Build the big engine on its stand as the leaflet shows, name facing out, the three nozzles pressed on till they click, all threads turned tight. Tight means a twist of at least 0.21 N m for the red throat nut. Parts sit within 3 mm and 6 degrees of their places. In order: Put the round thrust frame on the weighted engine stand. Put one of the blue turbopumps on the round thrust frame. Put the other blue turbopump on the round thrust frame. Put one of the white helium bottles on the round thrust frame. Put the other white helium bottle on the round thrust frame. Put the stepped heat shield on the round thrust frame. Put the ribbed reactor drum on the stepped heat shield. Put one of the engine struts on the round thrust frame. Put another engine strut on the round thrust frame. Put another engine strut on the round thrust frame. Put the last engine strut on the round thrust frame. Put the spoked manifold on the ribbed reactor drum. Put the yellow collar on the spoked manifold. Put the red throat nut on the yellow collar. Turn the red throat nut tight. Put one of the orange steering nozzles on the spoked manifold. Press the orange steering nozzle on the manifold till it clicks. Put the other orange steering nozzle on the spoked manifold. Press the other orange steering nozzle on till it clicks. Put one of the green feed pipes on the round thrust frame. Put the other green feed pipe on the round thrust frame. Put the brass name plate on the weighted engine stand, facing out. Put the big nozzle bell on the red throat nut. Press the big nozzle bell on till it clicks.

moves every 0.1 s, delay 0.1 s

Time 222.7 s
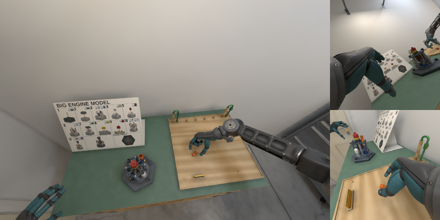C552 R544668312465578447416499554029t515516625i515577625m506543574r490540566e627594258 L403643252533564569472576442096t515512623i521394624m504394625r487393622e387579135

R502503500495517504500e510497488
R501504499496514503500
R501504500498509502500
R501504499499505501500
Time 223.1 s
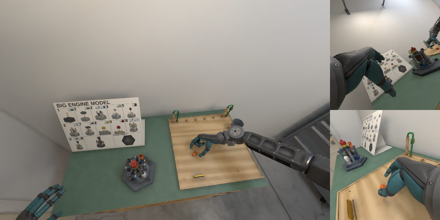C552 R545668312450572452430499572029t515516625i515577625m506543574r490540566e631593254 L403643252533564569472576442096t515512623i521394624m504394625r487393622e387579135

hold
hold
hold
R499506499500497500500t500505500i500495500
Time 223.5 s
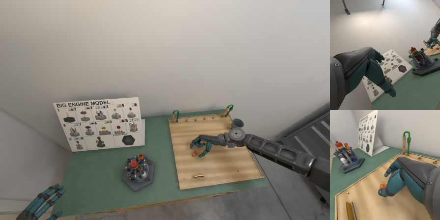C552 R545669312447571454434499575029t515516625i515577625m506543574r490540566e632594252 L403643252533564569472576442096t515512623i521394624m504394625r487393622e387579135

R499511498500494500500
R499514499t500505500i500495500
R499512499t500505500i500495500
R500509500t500505500i500495500
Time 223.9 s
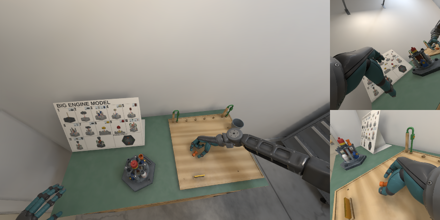C552 R545674311450571451430500571021t515521625i515572625m506543574r490540566e630596254 L403643252533564569472576442096t515512623i521394624m504394625r487393622e387579135

R500506500t500505500i500495500
Rt500506500i500495500
Rt500506500i500495500
Rt499506499i500495500
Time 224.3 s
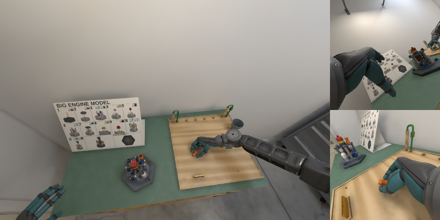C552 R545675311450571451430500571012t516527625i515566626m506543574r490540566e629598254 L403643252533564569472576442096t515512623i521394624m504394625r487393622e387579135

Rt499507499i500495500
Ri501495500
Rt499504500i501494500
Rt499500500i500498500
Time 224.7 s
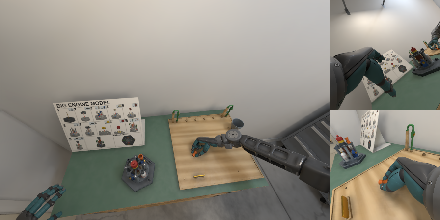C552 R545675311450571451430500571003t516533624i516560626m506543574r490540566e629598254 L403643252533564569472576442096t515512623i521394624m504394625r487393622e387579135

R500499500t499504498i500495498m500500499
Rt500509497i501492497m500500497r500500497
R500499500i501492497
R500497500t501505499i501496499m500500497r500500497
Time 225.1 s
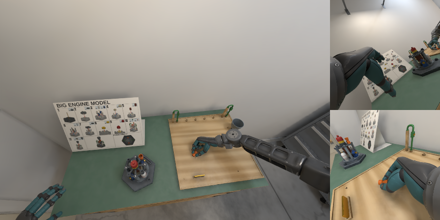C552 R545675311450571451430500571001t515534624i516558625m506543572r490540564e629597254 L403643252533564569472576442096t515512623i521394624m504394625r487393622e387579135

R498491499501499499500t501504499i501497499m500500497r500500497
R494483498502499498500m500500497
R486477495505497495500i500497499m500500497r500501498
R477475491508496492500
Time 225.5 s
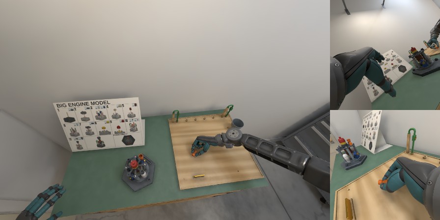C552 R543671311451573452429499571002t516534624i516558625m506544569r490540560e630596254 L403643252533564569472576442096t515512623i521394624m504394625r487393622e387579135

R468476487511494489500e501478508
R464477485513494488500e497476513
R463478485514493488500t501505498i501495498r500501499e493475517
R463479484514493489500t501506498i501494498m500501498
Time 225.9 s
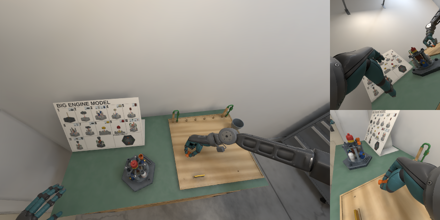C552 R531662306467586462424500565002t516534624i516558625m506544567r490541560e631587257 L403643252533564569472576442096t515512623i521394624m504394625r487393622e387579135

R463480484515493489500t501507498i501493498r500501498
R463480484515493489500t501506498i501495498m500500497r500501498
R463480484515493489500t501505499i501496499m500500499
R463480485515493489500t501506498i501495498
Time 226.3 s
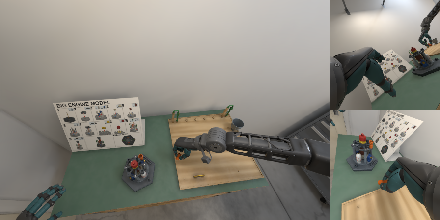C552 R517654300484596478417499556002t516534624i516558625m506544565r490543557e625579265 L403643252533564569472576442096t515512623i521394624m504394625r487393622e387579135

R463480485516494490500t501504499i500497499r500499501
R464480485517494491500m500500501e467492525
R464480484517494491500r500499502
R464480484517493491500m500500502
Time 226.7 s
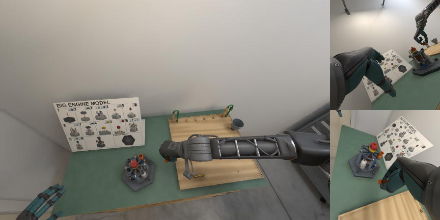C552 R502646294498600499413499549002t516534624i516559625m507544565r490542558e614576274 L403643252533564569472576442096t515512623i521394624m504394625r487393622e387579135

R463480483516493492500
R463481483517493492500
R464481483517493492500e448485520
R464482484517493493500e445482516
